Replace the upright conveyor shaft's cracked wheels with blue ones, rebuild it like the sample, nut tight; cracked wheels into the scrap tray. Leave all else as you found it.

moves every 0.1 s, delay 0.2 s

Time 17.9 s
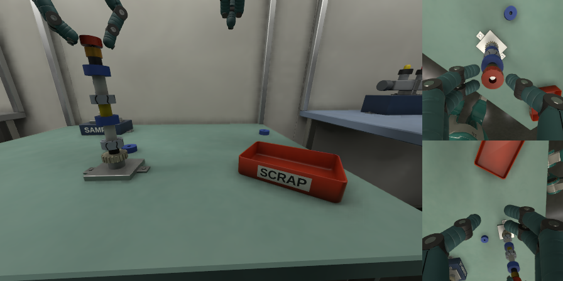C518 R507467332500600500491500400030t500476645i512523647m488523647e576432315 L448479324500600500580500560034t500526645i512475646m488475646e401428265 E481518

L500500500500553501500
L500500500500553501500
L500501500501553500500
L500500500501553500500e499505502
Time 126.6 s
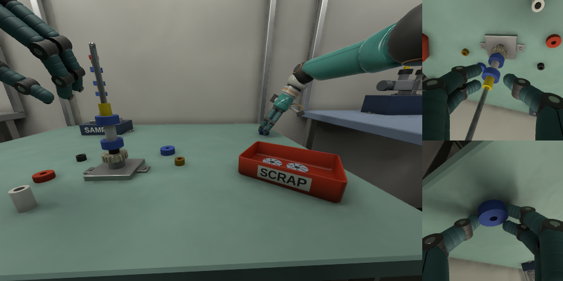C518 R552536399454588510459489410030t500476645i512524647m488521646e584478319 L441501307526587541403522513029t500523645i512478647m488477646e374431233 E481518

R487468490500499500500 L480539483501500502500
R478467484500498500500e517481493 L487538489501500502500
R470467478500498500500 L493534494501500502500
R465468474500498500500 L497526498
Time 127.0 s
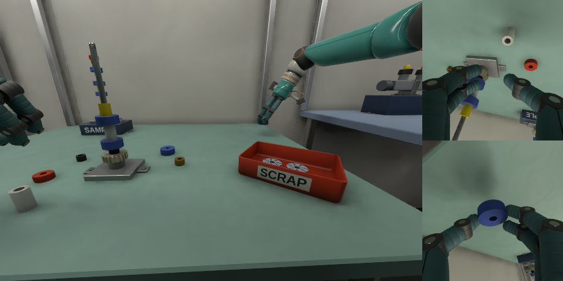C518 R548524397454588510460489409030t500475645i512524647m488521646e589473318 L431516298523587543403519514029t500523645i512478647m488477646e369437222 E481518

R463471474500497500500t500503500i500495499m500501500 L499517500
R463472473 L499508500
R463473472499498500500t500503499e500487500
R463473472499497500500i500496499e497486501 L500500500e501498501
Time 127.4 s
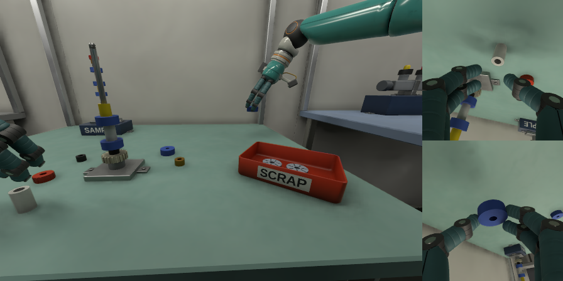C518 R533511386454588509463490408030t500475646i512524647m488521646e595466315 L430526297522587543403518514029t500523645i512478647m488477646e368442224 E481518

R462475473
R461474473500498501500
R461476472500497501500
R461476472
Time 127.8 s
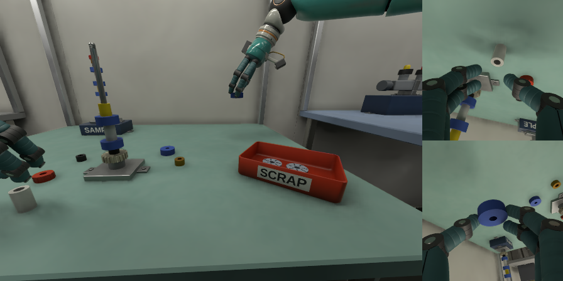C518 R516499374454589507465490407030t500475645i512524647m488522646e594460315 L430526297522587543403518514029t500523645i512478647m488477646e368441225 E481518

R461477471499498500500e483489507
R461477472499497500500e479488508
R460478471i500495499e477489508
R460479471500498500500e476488507
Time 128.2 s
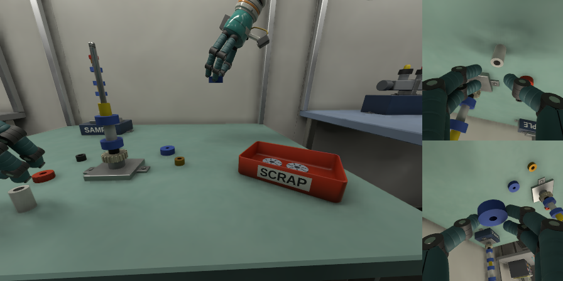C518 R499488361454588506468489406030t500475645i512524647m488522646e588456317 L430526297522587543403518514029t500523645i512478647m488477646e368441225 E481518

R460479471500497500500
R460480471
R460481471500498501500
R459480471500498501500
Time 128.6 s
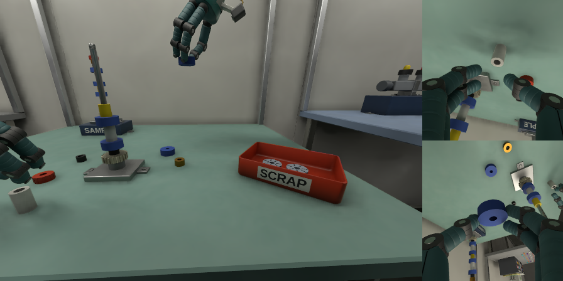C518 R482480349454589504472489405030t500475645i512524647m488522646e577451321 L430526297522587543403518514029t500523645i512478647m488477646e368441225 E481518

R459482470500498500500
R459484470500498500500e464486500
R460487471500498500500e464486498
R464492474500498501500e469489497
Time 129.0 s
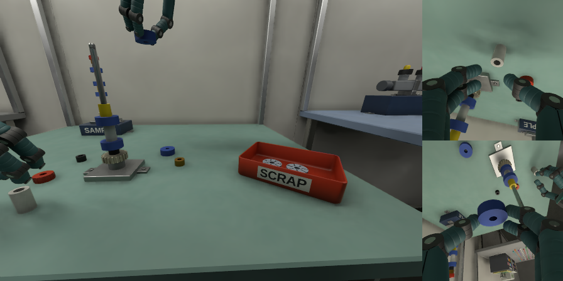C518 R464472336453588503475490404030t500475645i512524647m488522646e562447323 L430526297522587543403518514029t500523645i512478647m488477646e368441225 E481518

R470498478500498501500e473496498
R481507486e483503500
R491512494e494505501
R498511499
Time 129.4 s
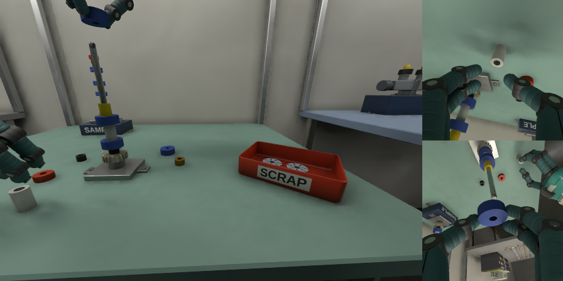C518 R449469325453588502477490403030t500475645i512524647m488522646e548443322 L430526297522587544403518514029t500523645i512478647m488477646e368442225 E481518

R500503500
hold
hold
R500506501499499500500 L499504500
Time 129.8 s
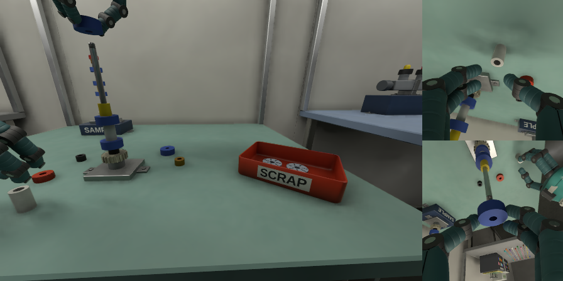C518 R448472324453588501477489403030t500475645i512524647m488522646e546444322 L430526297522587543403518514029t500523645i512478647m488477646e368441225 E481518

R500511501498500500500 L498509500
R500511501498500500500 L499514500
R500507500 L500517500500500501500
R500506500 L500515500
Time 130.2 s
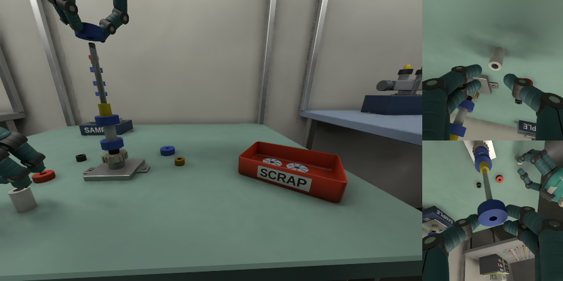C518 R448475324453588500478488403030t500475645i512524647m488522646e547445323 L430528297522587543403518514029t500523645i512478647m488477646e368442225 E481518

R500508500 L500510500
R500514500 L500505500
R500521500 L500502500
R501531500
